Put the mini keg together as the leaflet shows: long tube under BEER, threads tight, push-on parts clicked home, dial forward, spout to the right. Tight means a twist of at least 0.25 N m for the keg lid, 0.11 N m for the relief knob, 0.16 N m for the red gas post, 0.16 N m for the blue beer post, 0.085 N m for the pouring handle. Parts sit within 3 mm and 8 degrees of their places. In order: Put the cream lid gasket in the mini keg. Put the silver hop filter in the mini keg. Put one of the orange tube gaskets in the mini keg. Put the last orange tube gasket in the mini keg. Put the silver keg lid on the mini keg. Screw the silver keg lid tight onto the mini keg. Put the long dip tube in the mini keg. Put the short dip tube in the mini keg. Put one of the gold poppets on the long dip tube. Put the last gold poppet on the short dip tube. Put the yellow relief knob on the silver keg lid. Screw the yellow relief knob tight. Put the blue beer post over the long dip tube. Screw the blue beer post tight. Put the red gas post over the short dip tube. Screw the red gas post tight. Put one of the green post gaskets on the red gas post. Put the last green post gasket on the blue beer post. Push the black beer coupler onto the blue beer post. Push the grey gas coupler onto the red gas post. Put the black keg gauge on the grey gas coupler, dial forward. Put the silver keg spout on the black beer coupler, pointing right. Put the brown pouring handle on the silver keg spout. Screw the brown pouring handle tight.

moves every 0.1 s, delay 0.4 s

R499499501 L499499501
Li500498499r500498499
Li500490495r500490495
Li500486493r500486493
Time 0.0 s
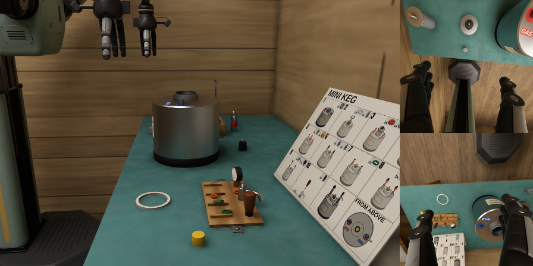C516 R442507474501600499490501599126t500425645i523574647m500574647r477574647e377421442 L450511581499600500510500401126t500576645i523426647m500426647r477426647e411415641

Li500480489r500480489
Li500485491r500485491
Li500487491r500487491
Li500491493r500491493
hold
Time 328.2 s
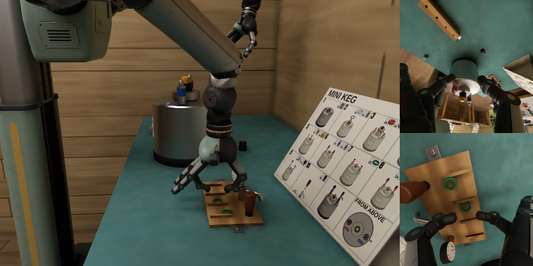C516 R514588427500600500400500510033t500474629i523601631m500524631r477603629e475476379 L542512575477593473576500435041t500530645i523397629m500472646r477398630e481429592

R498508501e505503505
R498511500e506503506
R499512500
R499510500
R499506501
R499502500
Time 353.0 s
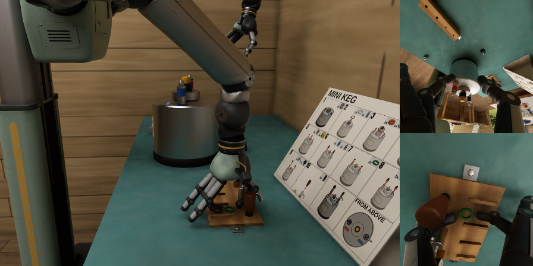C516 R521595417500600499406500467033t500474629i523601631m500525630r477603629e476476380 L542512575477593473576500435041t500530645i523397629m500472646r477398630e481430592

Rt500505499i500499500m500495498r500495504
R499500501t500500501i500502498m500499500r500500501
R499501501t500501500i500502498m500498500r500499501
R499501500t500499500i500505496m500500501r500503498
Rt500503501m500496501
Rt500503501m500496501
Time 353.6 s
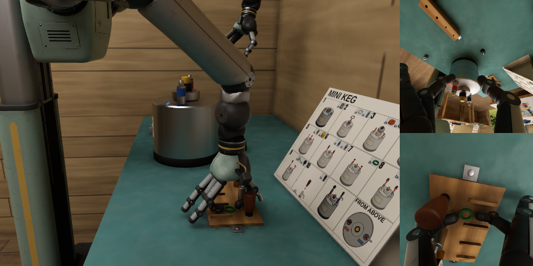C516 R521595417500600499406500467026t500477628i523598633m500521629r477600631e476476380 L542512575477593473576500435041t500530645i523397629m500472646r477398630e481430592

Rt500504501m500496501
Rt500504500m500495500
Rm500495500
R498500500t500499500m500499500
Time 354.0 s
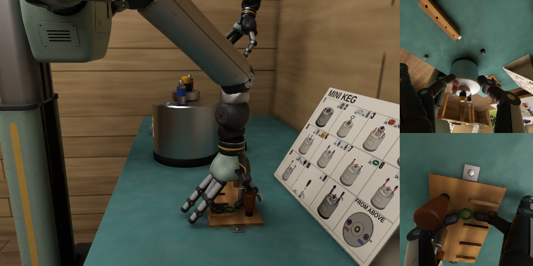C516 R521595417501600500406500467022t500479629i523601631m500518630r477603629e476476380 L542512575477593473576500435041t500530645i523397629m500472646r477398630e481430592

Rt500500499i500500499m500497498r500498501
Rt500502498i500497503m500496497r500495504
Rt500503499i500495504m500495498r500494505
Ri500495504r500494505
Rr500494505
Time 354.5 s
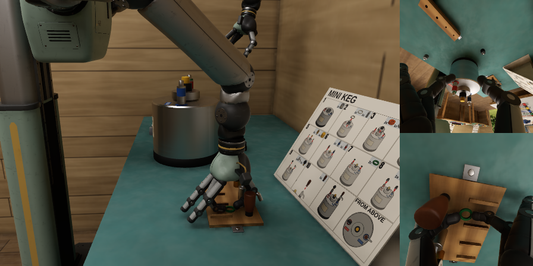C516 R521595417501600500406500467019t500480629i523600631m500516630r477601630e476476380 L542512575477593473576500435041t500530645i523397629m500472646r477398630e481430592

Ri500495503r500494505
Rr500493505
Ri500496503r500496502
Rt500503499i500494503r500499500
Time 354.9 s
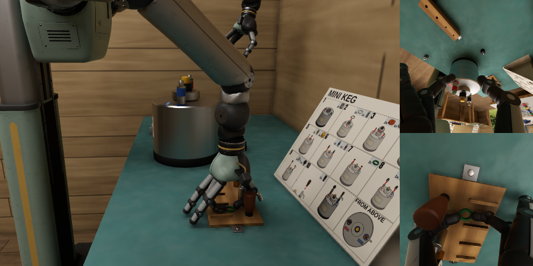C516 R521595417500600499406500467018t500480628i523595635m500516630r477595635e476476380 L542512575477593473576500435041t500530645i523397629m500472646r477398630e481430592

R499499500i500495503r500498501
R499496500i500497502r500495503
R499493501t500504499i500497502
R499490501
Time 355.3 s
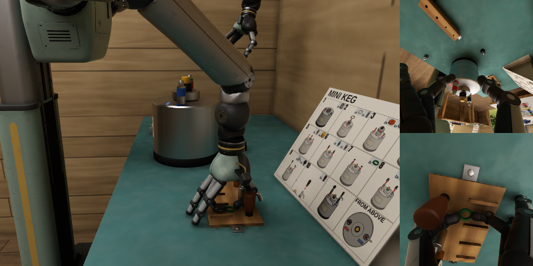C516 R521595417500600499406500467018t500480629i523589639m500516630r477590638e476476380 L542512575477593473576500435041t500530645i523397629m500472646r477398630e481430592

R499489500t500504498i500497501m500494498r500496502
R500490500t500504498i500496502r500495502
R500491501i500495502r500495502
Ri500495503r500495502
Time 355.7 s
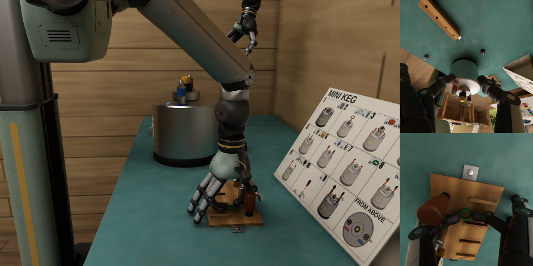C516 R520593417500600499406500467017t500481629i523586641m500516630r477586641e476475379 L542512575477593473576500435041t500530645i523397629m500472646r477398630e481430592

R499498500
hold
hold
R498492502
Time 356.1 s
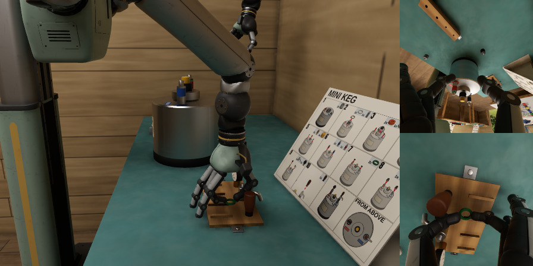C516 R521590417500600500406500467017t500481629i523581643m500515631r477580644e475473379 L542512575477593473576500435041t500530645i523397629m500472646r477398630e481430592

R497485506
R493479516500501500500
R488473527500503501500
R486469533500504501500
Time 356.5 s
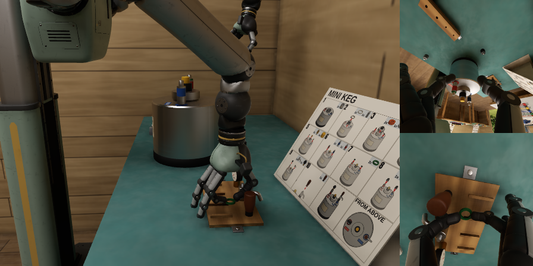C516 R520589417500600499406500467017t500481629i523579645m500515631r477579644e474473378 L542512575477593473576500435041t500530645i523397629m500472646r477398630e481430592

R485468536500503500500e509486508
R484468536500503500500
R484467536500504501500
R484468535500503501500
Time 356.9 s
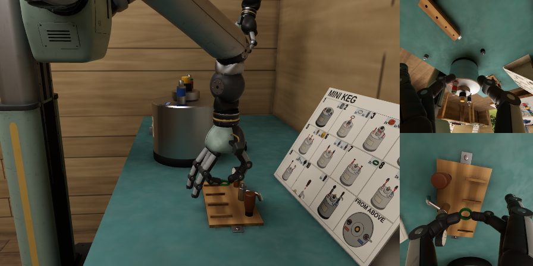C516 R516577427500600500404500470017t500481629i523579645m500515631r477579644e475469379 L542512575477593473576500435041t500530645i523397629m500472646r477398630e481430592

R485467536500503501500
R484467536500504501500e516477520
R484467536500504501500e516467524
R484467536500503501500e515463529
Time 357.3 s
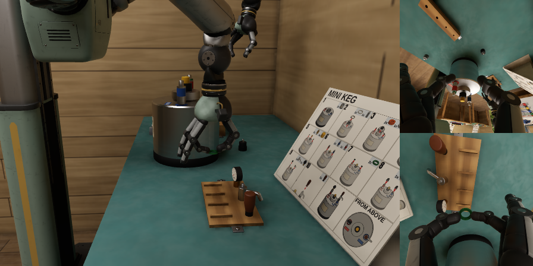C516 R509562445500600500403500476017t500481629i523579645m500515631r477579644e480463383 L542512575477593473576500435041t500530645i523397629m500472646r477398630e481430592

R485468535500503501500e513469528
R485468535500503500500e510469529
R484468535500503500500e507466530
R484467536500504501500e506471530
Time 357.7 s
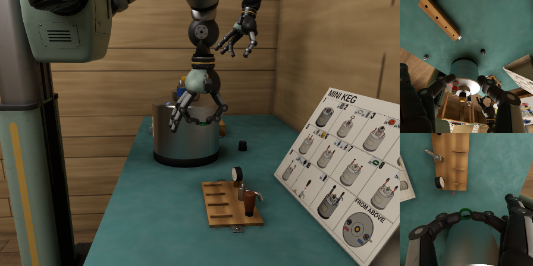C516 R502547461500600500402500481017t500481629i523579645m500515631r477579644e486450394 L542512575477593473576500435041t500530645i523397629m500472646r477398630e481430592

R484467536501504501500e505478528
R485468535501503501500e503480527
R485469534500503500500
R487473530500503500500
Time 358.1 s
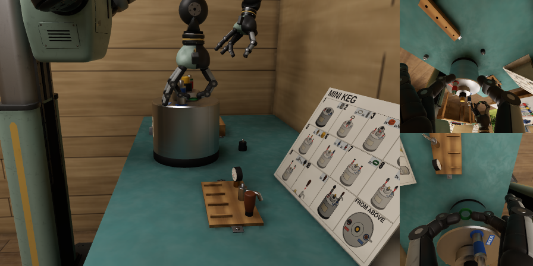C516 R497535475500600500401500486017t500481629i523579645m500515631r477579644e489436407 L542512575477593472576500435041t500530645i523397629m500472646r477398630e481430592

R489481523501503501500
R492495516
R495507509
R497512504500500500500
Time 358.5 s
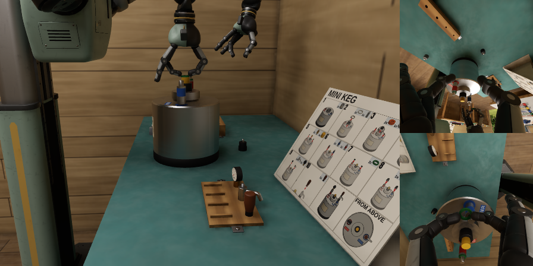C516 R490521491500600500400500492017t500481629i523579645m500515631r477579644e490427419 L542512575477593472576500435041t500530645i523397629m500472646r477398630e481430592

R499512501
R499507499
hold
hold
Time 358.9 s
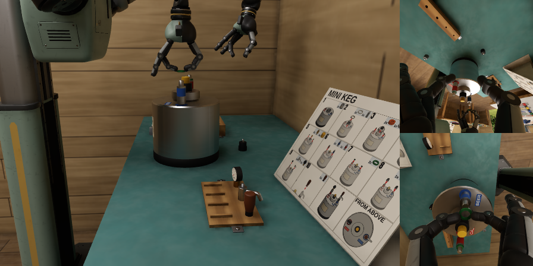C516 R488524495499600501400499493017t500481629i523579645m500515631r477579644e492428424 L542512575477593472576500435041t500530645i523397629m500472646r477398630e481430592

hold
hold
R499500500
hold
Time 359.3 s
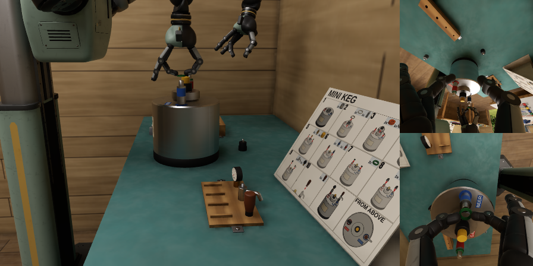C516 R488525495499600501400499493017t500481629i523579645m500515631r477579644e493429425 L542512575477593472576500435041t500530645i523397629m500472646r477398630e481430592

R499500499
R499500499
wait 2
R499503499
R499507498499500500500
R499507498
R499505499
R499504499
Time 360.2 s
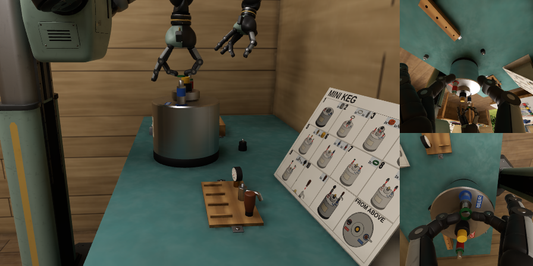C516 R489525495499600501400499493017t500481629i523579645m500515631r477579644e493430425 L542512575477593472576500435041t500530645i523397629m500472646r477398630e481430592

R499504499
R499505499
R499507500
R499507500
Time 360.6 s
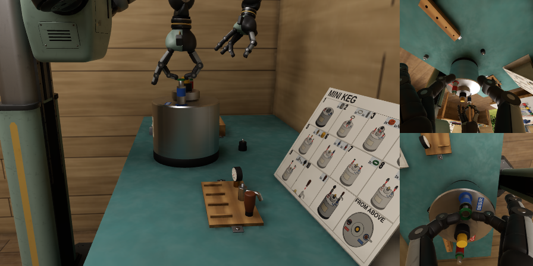C516 R489529494499600500400499493017t500481629i523579645m500515631r477579644e494431425 L542512575477593472576500435041t500530645i523397629m500472646r477398630e481430592

R499506499
R499504499
hold
hold
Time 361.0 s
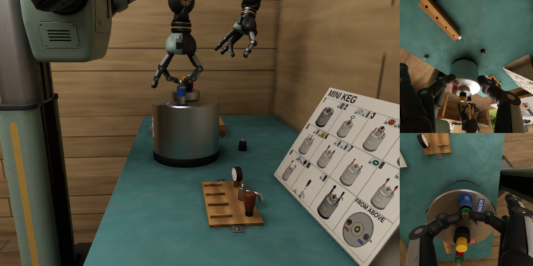C516 R489532494499600500400499493017t500481629i523579645m500515631r477579644e495433426 L542512575477593472576500435041t500530645i523397629m500472646r477398630e481430592

Rt500502499m500497498 L499505495501499499500
Rt500501500m500499500 L499512490502499499500
Rt500499500m500501500 L498524482503499498500
L499534474504498496500
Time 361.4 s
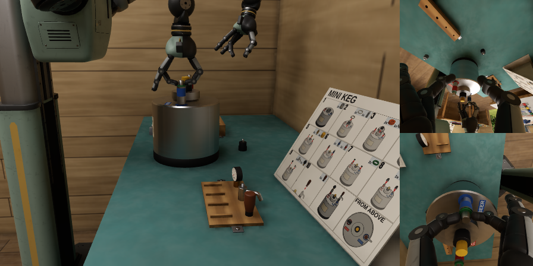C516 R489532494499600500400499493017t500481629i523579645m500515630r477579644e495434426 L542512575477593472576500435041t500530645i523397629m500472646r477398630e481430592

Rt500498500m500502500 L500539470505498495500
R498499499t500497500i500502499m500503500r500502499 L500540468506498495500
R499494499t500494500i500503499m500507500r500503499 L500542467506497495500
R501487497t500492500i500513493m500507500r500513493e495490497 L500541468505497495500
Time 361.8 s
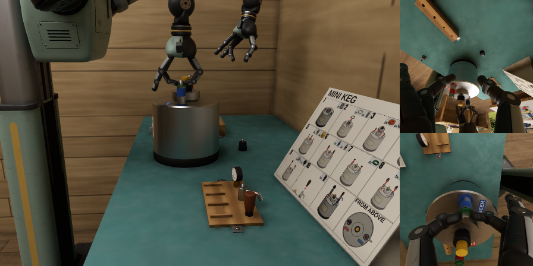C516 R489532494499600500400499493018t500480629i523579645m500516630r477579644e496434426 L542522568480595476578500437041t500530645i523397629m500472646r477398630e481435597

R506484490502498500500t500496500i500516489r500516491 L499541469505498495500
R513483481504496500500i500514490r500516490 L499542468506498495500
R520486471506494500500r500512491 L500542467506498495500
R526488464508493501500i500506495r500508494 L500542467506498495500
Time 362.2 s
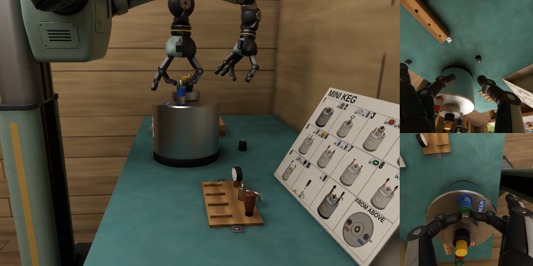C516 R489530494499600500400499493028t500476629i523584643m500521630r477583643e494432426 L542541554487598484580501440041t500530645i523397629m500472646r477398630e486444595

R528489461508492501500 L500540469506498495500
R528489462508492501500i500505496 L500537473505498495500
R529489462508492501500r500501499e476509462 L499531481504499496500
R528490463508492501500i500505496 L499524489503499498500e505515479
